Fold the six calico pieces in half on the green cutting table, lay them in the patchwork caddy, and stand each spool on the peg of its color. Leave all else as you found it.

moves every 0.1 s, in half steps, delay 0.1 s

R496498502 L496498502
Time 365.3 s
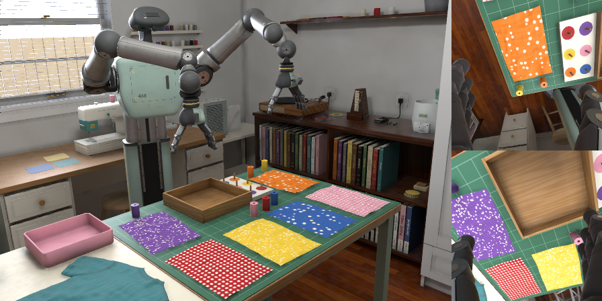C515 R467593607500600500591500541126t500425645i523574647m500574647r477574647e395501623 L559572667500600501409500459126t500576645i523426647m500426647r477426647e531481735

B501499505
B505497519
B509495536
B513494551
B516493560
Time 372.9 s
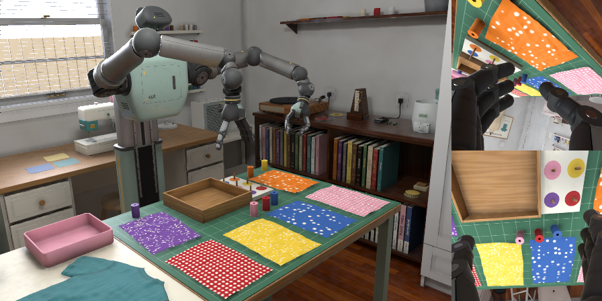C515 R503593620500600500574500567126t500425645i523574647m500574647r477574647e430502612 L575610711468571437595525481030t500525645i523477647m500477647r477477647e533529794

L503550490486460520500
L499554474486460522500e479592523
L495554456485462524500e483600510
L486552435483464528500
L478548416483468530500
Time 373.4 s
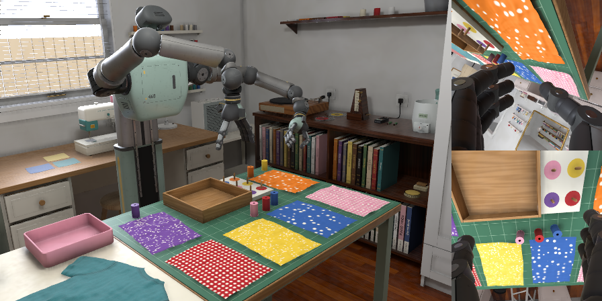C515 R503593620500600500574500567126t500425645i523574647m500574647r477574647e430501612 L575626699481553418587549511030t500525645i523477647m500477647r477477647e528555799

L469544395483472530500e488608467
L463534372483478530500e494604446
L457520356483484528500e500596430
L452508353484492522500e506578419
L453500363487502510500e512556414
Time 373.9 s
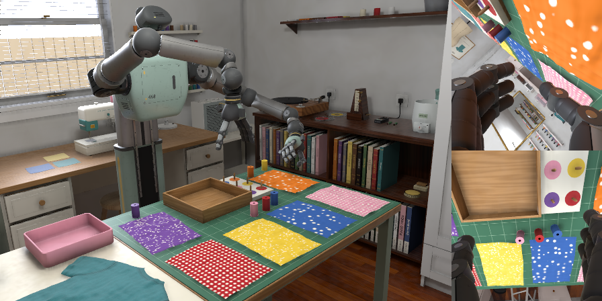C515 R503593620500600500574500567126t500425645i523574647m500574647r477574647e430501612 L566632666482537409570569515030t500525645i523477647m500477647r477477647e526581785

L458494380491510495500e520532417
L466494401496516482500e527510422
L479496428498520470500e530492434
L492498447499524462500e533478440
L501498462499526458500e532468446
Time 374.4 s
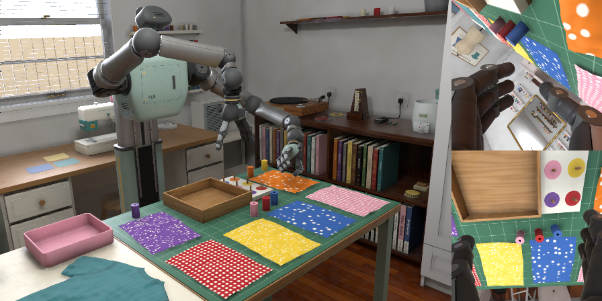C515 R503593620500600500574500567126t500425645i523574647m500574647r477574647e430501613 L559632640474538411585552497030t500525645i523477647m500477647r477477647e533583766

L509498471501526454500e532462450
L513498476503526453500e531458452
L514498480505524457500e527458455
L510496483505524461500e525458455
L502496482508526463500e522458451
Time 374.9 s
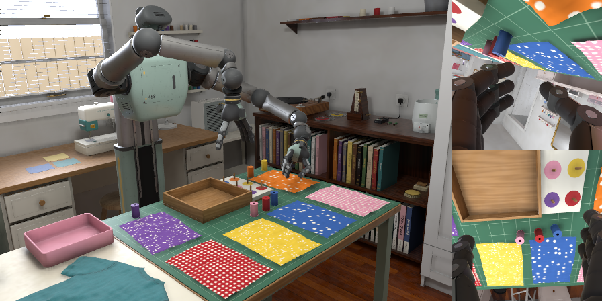C515 R503593620500600500574500567126t500425645i523574647m500574647r477574647e430501613 L562632635471550418596519478030t500525645i523477647m500477647r477477647e541572755

L494498481510528469500e518456448
L482498482515526472500e519458443
L476500483517526476500e513456444
L470502485519526478500e511454440
L473502491524524479500e507452439
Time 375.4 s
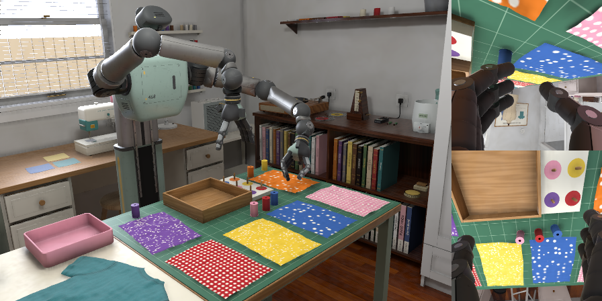C515 R503593620500600500574500567126t500425645i523574647m500574647r477574647e430501613 L558634630467567434589500455030t500525645i523477647m500477647r477477647e545560742

L478498499524522479500e505450443
L484496504524520479500e504450445
L491494511526516479500e502452447
L500492516526516479500e498450448
L509488521524514479500e497448454
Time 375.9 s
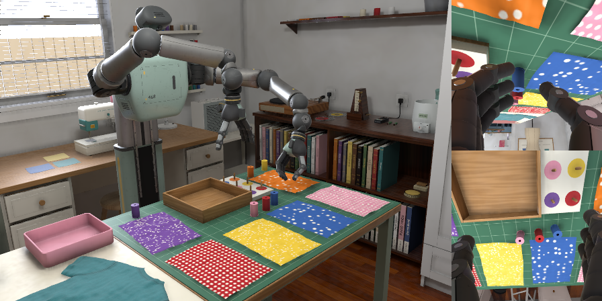C515 R503593620500600500574500567126t500425645i523574647m500574647r477574647e430501613 L557633633473587459579495438030t500525645i523477647m500477647r477477647e546546730

L517486526524514479500e491448457
L522484532524512479500e491454461
L526482535522510481500e494454466
L529480539520508482500e489456471
L529480541520508484500e491462475
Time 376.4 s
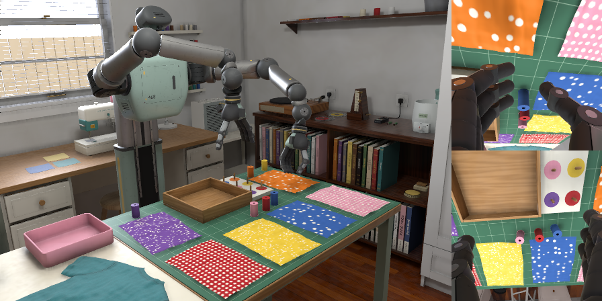C515 R503593620500600500574500567126t500425645i523574647m500574647r477574647e430501613 L565629643487597480571495430030t500525645i523477647m500477647r477477647e545533723

L527480539520506485500e491470477
L527480537519504488500e491474479
L524480535517504488500e489474477
L522480532513504490500e492480485
L517482528511504493500e492484485
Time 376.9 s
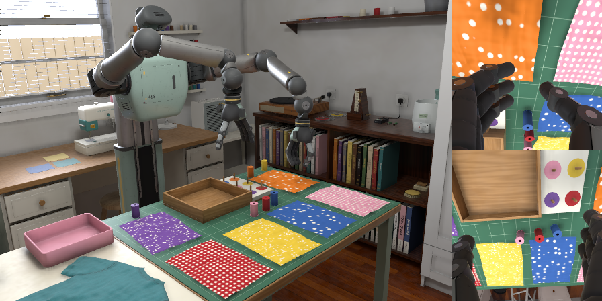C515 R503594620500600500574500567126t500425645i523574647m500574647r477574647e430501613 L572625652496600493568498427030t500525645i523477647m500477647r477477647e543525720

L513484525509502495500e492484485
L510486519507500495500
L508490513505500495500
L503492510
L498494504502500498500
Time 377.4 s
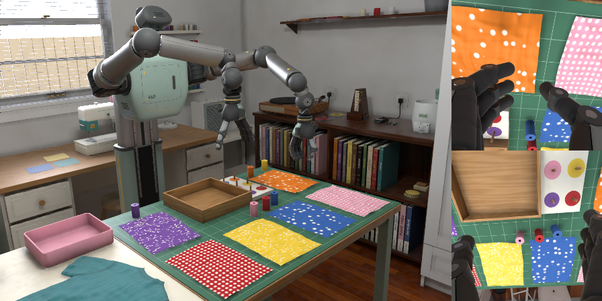C515 R503593620500600500574500567126t500425645i523574647m500574647r477574647e430501613 L575622657500600499567500426030t500525645i523477647m500477647r477477647e542522719

hold
L496498500
hold
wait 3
L494496503
hold
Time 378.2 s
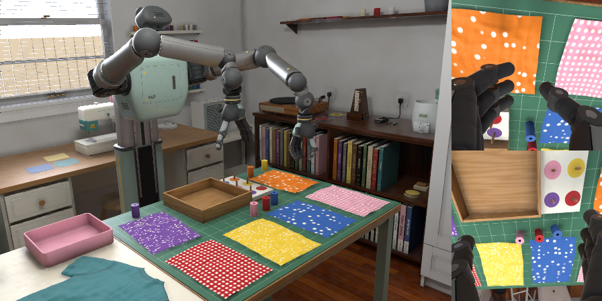C515 R503593620500600500574500567126t500425645i523574647m500574647r477574647e430501613 L575622657500600500567500426030t500525645i523477647m500477647r477477647e542522719

hold
L496496500
hold
L496500500
L496514500
L498532502502500502500e500534484
L498552502e499548476
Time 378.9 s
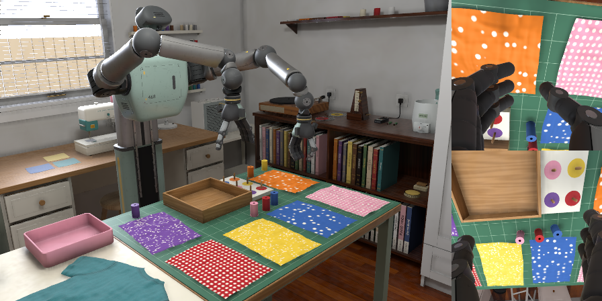C515 R503593620500600500574500567126t500425645i523574647m500574647r477574647e430501613 L575625657499600500567501426030t500525645i523477647m500477647r477477647e542524718

L498568502502500502500e497552472
L496574502502500502500e497558474
L496572502e493564475
Re504504502 L496562502502500500500e491556477
L498546502
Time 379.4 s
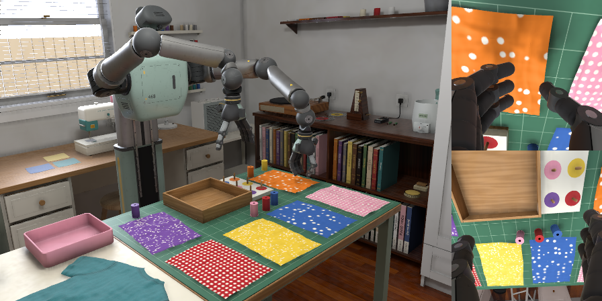C515 R504593620500600500574500567126t500425645i523574647m500574647r477574647e430500612 L575644657498600502567503426030t500525645i523477647m500477647r477477647e541538713

L496536502
L498520500
L496516500
L496510500
L498504500500500500500
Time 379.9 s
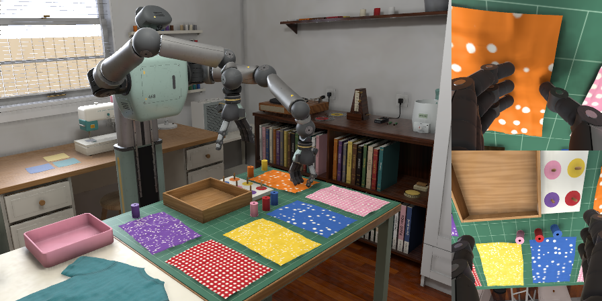C515 R503593620500600500574500567126t500425645i523574647m500574647r477574647e430501613 L575651657498600502567503426030t500524645i523477647m500477647r477477647e541543712

hold
L496502502
hold
Lt500502500
hold
Lt500499500i500502500m500502500r500502500
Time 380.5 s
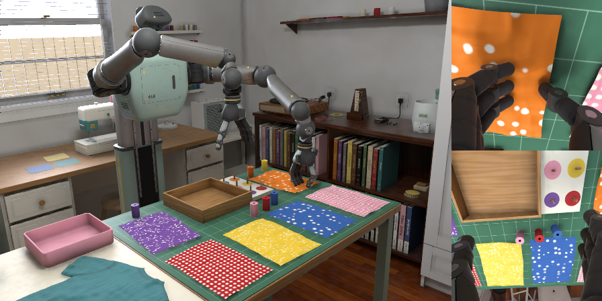C515 R503593620500600500574500567126t500425645i523574647m500574647r477574647e430501613 L575651657498600502567503426029t500524644i523477647m500477647r477477647e541543712

L494502503t500496501i500505500m500505500r500505500
hold
L493502505i500505500m500505500r500505500
Lt500495500i500505500m500505500r500505500
L491504507t500499500i500505500m500505500r500505500
Lt500499499i500505500m500505500r500505500
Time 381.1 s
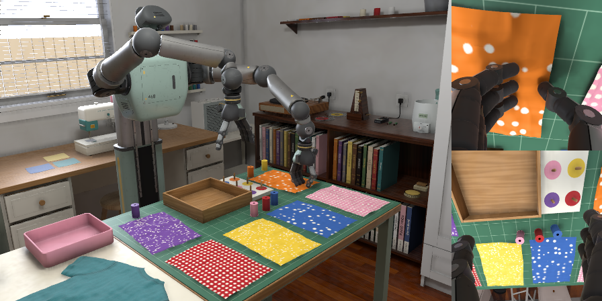C515 R503593620500600500574500567126t500425645i523574647m500574647r477574647e430501613 L575651657499600502567502426021t500523646i523484647m500484647r477484647e541543713

L491504507i500505500m500505500r500505500
L491504507i500505500m500505500r500505500
L491502507t500499500i500505500m500505500r500505500
L491502507i500505500m500505500r500505500
L491502507i500506500m500505500r500505500
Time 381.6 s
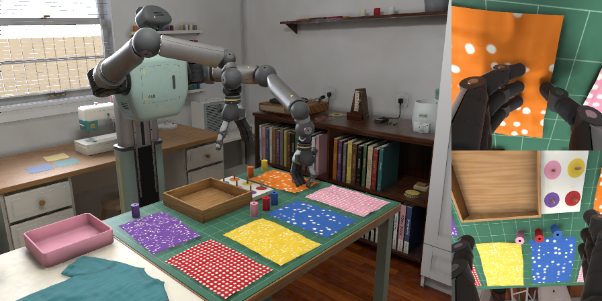C515 R503593620500600500574500567126t500425645i523574647m500574647r477574647e430501613 L575651658499600502567502426017t500525645i523491647m500491647r477491647e541542713

Li500506500m500506500r500506500
L491504507t500498499i500506500m500506500r500506500
Li500503500m500503500r500503500
Lt500484495i500506497m500506497r500506497
Lt500472490i500511494m500511494r500511494
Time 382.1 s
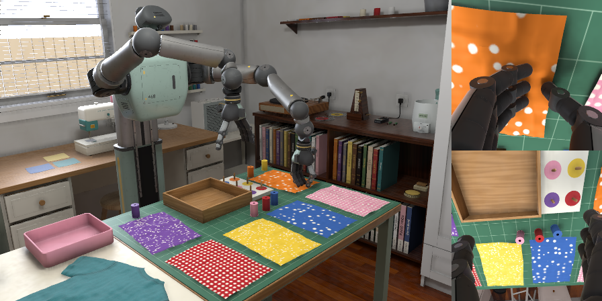C515 R503593620500600500574500567126t500425645i523574647m500574647r477574647e430501613 L574651658499600502567502426012t500527645i523498647m500498647r477498647e542542714

Lt500465483i500515491m500515491r500515491
Lt500474486i500513493m500513493r500512493
Lt500480489i500508496r500508496
Lt500484491m500517492r500504499
Lt500484491i500501500
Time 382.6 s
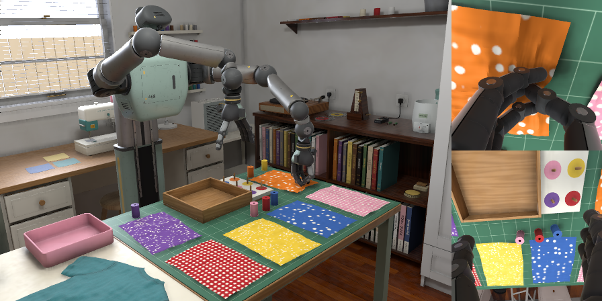C515 R503593620500600500574500567126t500425645i523574647m500574647r477574647e430501613 L574651659498600502567503426000t500506639i523514638m500497646r477514638e541542714

L495500505m500519491
Lt500484491
L493498505i500501500
L493494505t500484491
L491486507m500520490
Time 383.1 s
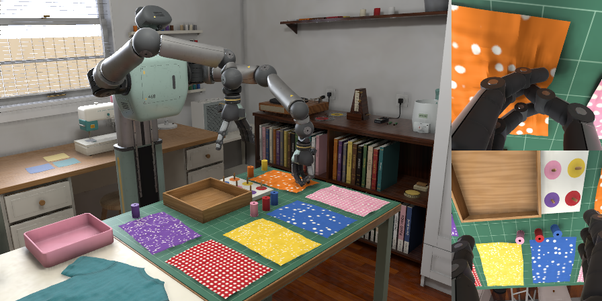C515 R503593620500600500574500567126t500425645i523574647m500574647r477574647e430501613 L574651659498600503567503426000t500505639i523515638m500496647r477514638e542542714

L491478509t500484491
L489474509
L487474512
L487478510t500484491
L493488507t500502502i500485506m500506496r500486506
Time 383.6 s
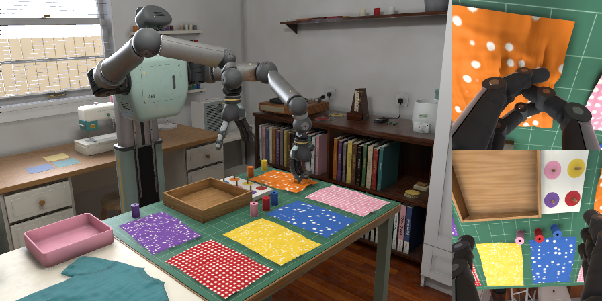C515 R503593620500600500574500567126t500425645i523574647m500574647r477574647e430501613 L571645662498600503567503426000t500504640i523515638m500495648r477514638e544538719

Lt500510505i500481508m500501498r500482508
Lm500501498r500484507
Lt500505502i500492503m500502498r500492503
Lt500497499i500499500m500504498r500499500
Lt500491496i500503499m500505498r500502499
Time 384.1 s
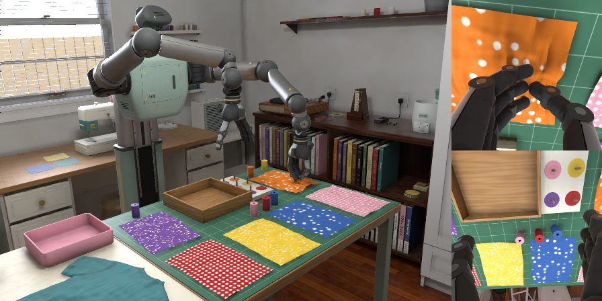C515 R503593620500600500574500567126t500425645i523574647m500574647r477574647e430501613 L571645662498600503567504426000t500512644i523497646m500495646r477498646e544538720

Lt500503499i500491501m500493501r500491501
Lt500521501i500477502m500476501r500477502
L496498500498500498500t500529502i500470502m500471501r500471502
L496500500t500526502i500478501m500477500
L496500502t500516500i500482499m500484499r500482499
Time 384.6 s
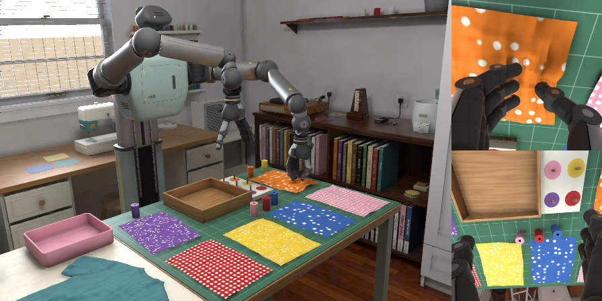C515 R503593620500600500574500567126t500425645i523574647m500574647r477574647e430501613 L571645662498600502567502426044t500532645i523473647m500470648r477473648e544538721

L496502502i500489499r500489499
L498504500
L498504500500500498500
L496506500
L496508500
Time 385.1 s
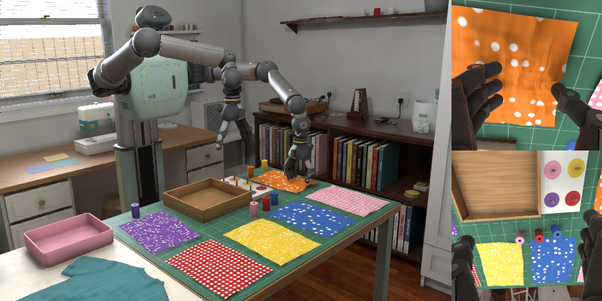C515 R503593620500600500574500567126t500425645i523574647m500574647r477574647e430501613 L571647662499600502567502426060t500540645i523462647m500462647r477462647e544539720

L498510500
L498512502
L496514502
L496512500
L498508500
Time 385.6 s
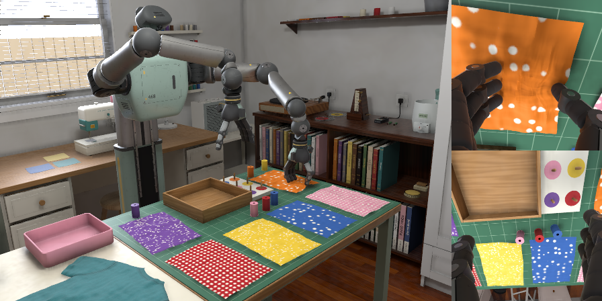C515 R503593620500600500574500567126t500425645i523574647m500574647r477574647e430501613 L571651662499600502567502426060t500540645i523462646m500462647r477462647e544541720

L498504500
hold
hold
Lt500499500i500501500m500501500r500501500
Lt500496500i500504500m500504500r500504500
Lt500495500i500505500m500505500r500505500
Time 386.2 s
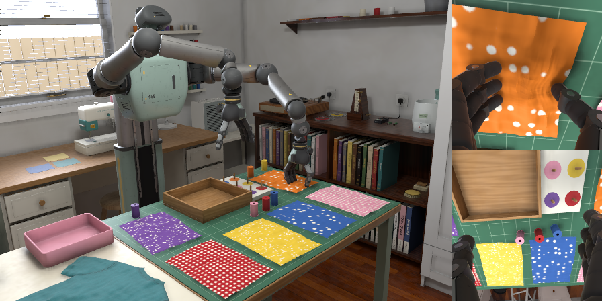C515 R503593620500600500574500567126t500425645i523574647m500574647r477574647e430501613 L571651662499600501567502426059t500539645i523463647m500462647r477463647e544541719

Lr500505500
Lt500498500i500501500m500501500r500501500
Lt500485497i500507499m500507499r500507499
Lt500473492i500514497m500514497r500514497
Lt500468489i500518496m500518496r500518496
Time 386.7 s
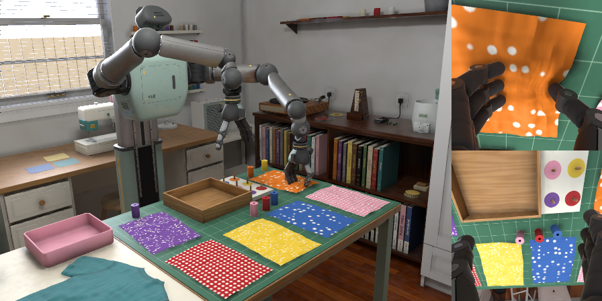C515 R503593620500600500574500567126t500425645i523574647m500574647r477574647e430501613 L571651662499600502567502426040t500527643i523470646m500469646r477471646e544541719

L496500500t500478493i500514497m500515497r500514497
Lt500492499i500508499m500509499r500508499
Lt500503504i500503501m500503501r500503501
Lt500507505i500500502m500500502r500500502
Lt500507505i500499502m500499502r500499502
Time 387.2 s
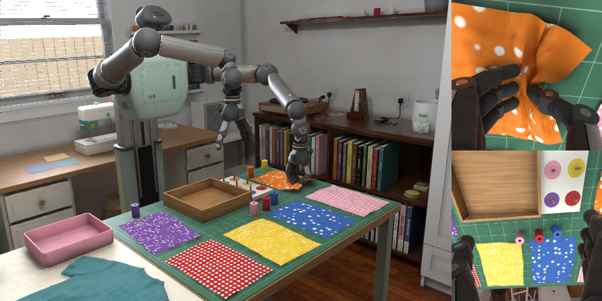C515 R503593620500600500574500567126t500425645i523574647m500574647r477574647e430501613 L571652662499600502567502426011t500511640i523483644m500483644r477484644e544542719

Lt500506504i500499502m500499502r500499502
Lt500505503r500499501
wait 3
Lt500503501i500499501m500498501r500499501
Lt500507501i500495501m500495501r500495501
Lt500510502i500492501m500492501r500492501
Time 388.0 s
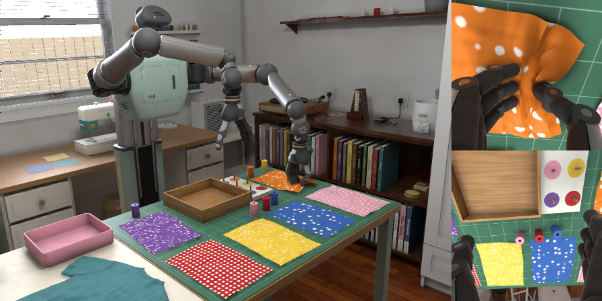C515 R503593620500600500574500567126t500425645i523574647m500574647r477574647e430501613 L571651662499600502567502426018t500518644i523482646m500482646r477483646e544541719

Lt500510501i500491500m500492500r500491500
Lt500509501i500492500m500492500r500492500
Lt500509501i500494500m500494500r500494500
Lt500509501i500498500m500497500r500498500
Lm500500501
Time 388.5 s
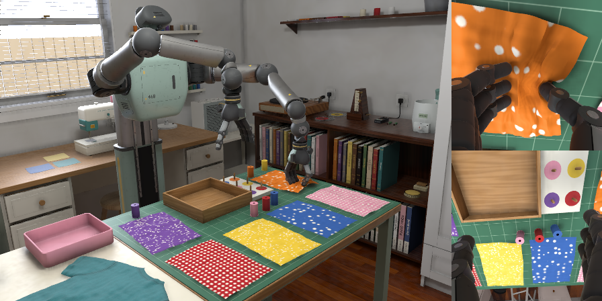C515 R503593620500600500574500567126t500425645i523574647m500574647r477574647e430501613 L571651662499600501567502426036t500527644i523473646m500473646r477473646e544541719

Lt500507501i500501500m500501500r500501500
Lt500501500i500500501
Lt500494499i500502500m500502500r500502500
Lt500488497i500505499m500505499r500505499
Lt500485496i500507498m500506498r500506498
Lt500490498i500506499m500506499r500505499
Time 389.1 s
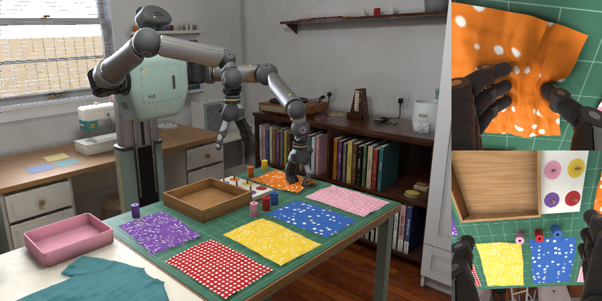C515 R503593620500600500574500567126t500425645i523574647m500574647r477574647e430501613 L571651662499600502567502426030t500522643i523475646m500475646r477476646e543541719

Lt500497500m500503500r500502500
Lt500502502i500501501r500500501
Lm500502501r500500501
Lt500495499i500504499m500506499r500504499
Lt500487495i500508498m500510498r500508498
Li500508498r500508498
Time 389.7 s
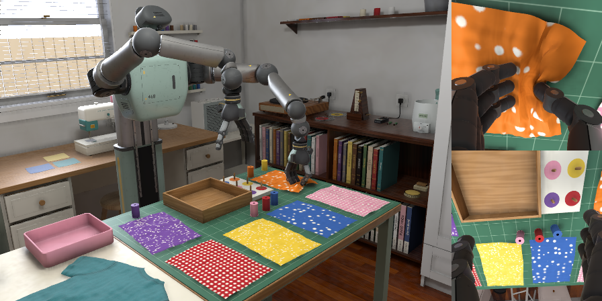C515 R503593620500600500574500567126t500425645i523574647m500574647r477574647e430501613 L571651662499600502567502426015t500513642i523482645m500481645r477482645e543542719

Lt500493498
Lt500500502i500502501m500502501r500502501
Lt500504503i500499501m500500501r500499501
Lt500505503m500499501
Lt500505502i500499501m500499501r500499501
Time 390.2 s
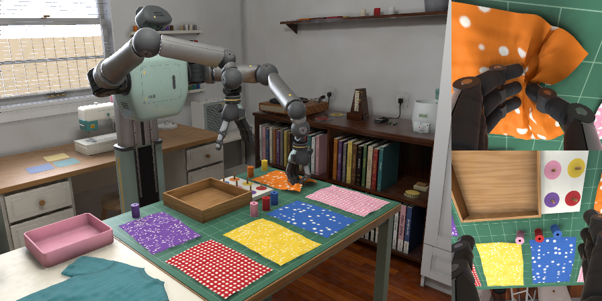C515 R503593620500600500574500567126t500425645i523574647m500574647r477574647e430501613 L571651662499600502567502426005t500509641i523486645m500486645r477487645e544542719

Lt500504502i500499501r500499501
Lt500504502m500498501r500499501
Li500498501
hold
Lt500499500i500501500m500501500r500501500
Lt500494498i500503499m500503499r500503499
Lt500491497i500505499m500505499r500505499
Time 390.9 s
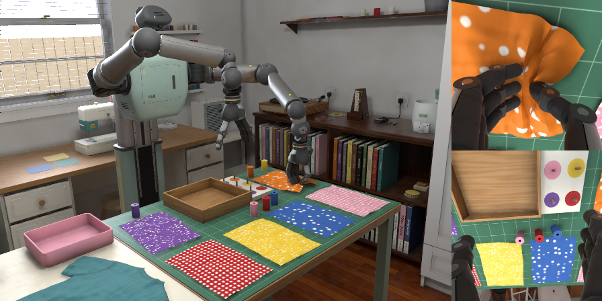C515 R503593620500600500574500567126t500425645i523574647m500574647r477574647e430501613 L571651662499600502567502426006t500511643i523487645m500487645r477487645e544541719

hold
Li500504499m500504499r500504499
Lt500495498i500504499m500504499r500503499
Lr500503500
hold
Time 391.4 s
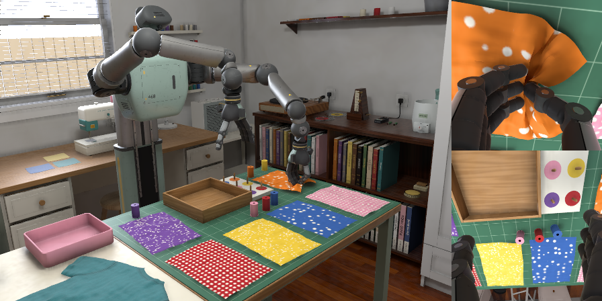C515 R503593620500600500574500567126t500425645i523574647m500574647r477574647e430501613 L571651662499600502567502426000t500505641i523492644m500489645r477492644e544542719

hold
Lt500496499i500501500m500505499
Lr500502499
Li500501500
Lt500496498i500502500
Lm500506499r500502500
Lt500495498
hold
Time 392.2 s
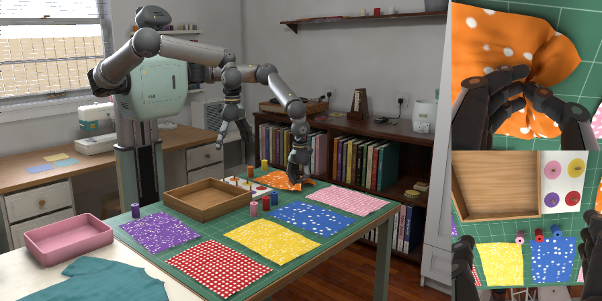C515 R503593620500600500574500567126t500425645i523574647m500574647r477574647e430501613 L571651662499600502567502426000t500504641i523494644m500489646r477494644e544541719

Li500501500m500506498
Lt500496499i500502500r500502500
Lm500506498
Lm500507498
Lt500496499
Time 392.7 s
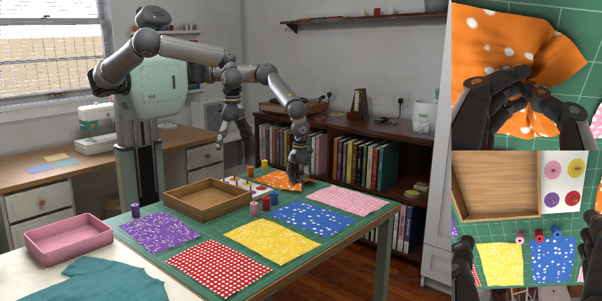C515 R503593620500600500574500567126t500425645i523574647m500574647r477574647e430501613 L571651662499600502567502426000t500501641i523496644m500489646r477496645e544541719

Li500501500m500508498r500502500
L496498500r500502499
L496496502t500496498i500502500
L495490505t500495498m500509497r500502499
L491482507
L489476509
L489474509i500501500r500501500
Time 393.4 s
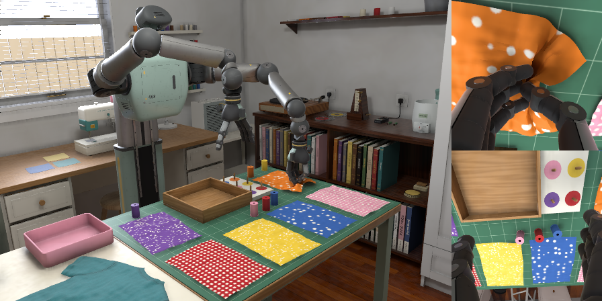C515 R503593620500600500574500567126t500425645i523574647m500574647r477574647e430501613 L570649663499600502567502426000t500501641i523498644m500489647r477498644e544539722

L487476510
L487476512m500510496r500501500
L488476514498500500500
L486478514t500495498
L486478514
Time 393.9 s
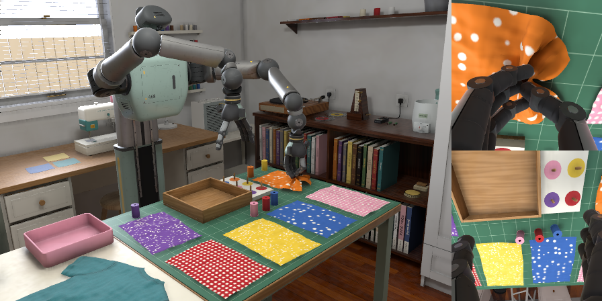C515 R503593620500600500574500567126t500425645i523574647m500574647r477574647e430501613 L567643666499600501567501426000t500501642i523499644m500489648r477499644e546536728

L485476512500500498500
L485480512i500501500m500511496r500501500
L486484514t500494497
L489486511
L493490507
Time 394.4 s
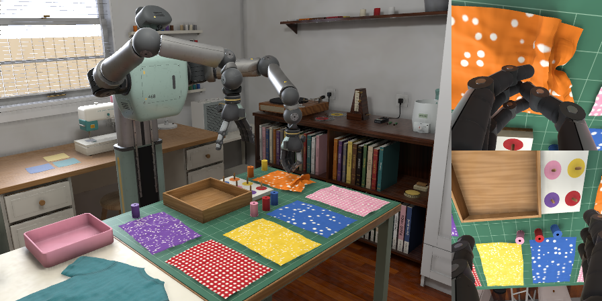C515 R503593620500600500574500567126t500425645i523574647m500574647r477574647e430501613 L565638669500600500567500426000t500500642i523499644m500489648r477500644e547533734

L494494503t500499499i500498500m500508497r500498501
Lt500504502i500496502m500505498r500496502
Lt500504502i500496502r500496502
Lt500504502i500496502m500504499r500496502
L500498502t500513502i500489502m500495500r500488502
